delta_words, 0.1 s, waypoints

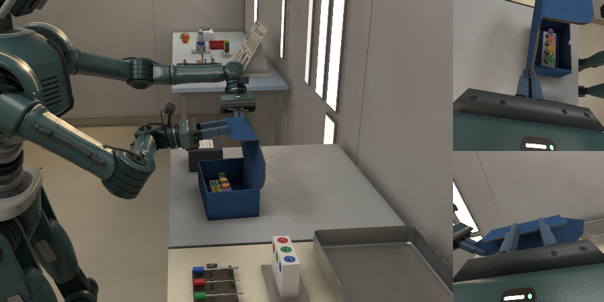R -7 443 1304, 98 -15 10, 10 0 -99, 40. L 44 520 1492, 10 71 -69, -99 4 -10, 3. Base. Camera 1521, 0 37 93, 100 0 0

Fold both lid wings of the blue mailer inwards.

R right 6 down 19 away 1 tipleft 5 open 1 L near 1 cw 1 open 2 B500500500
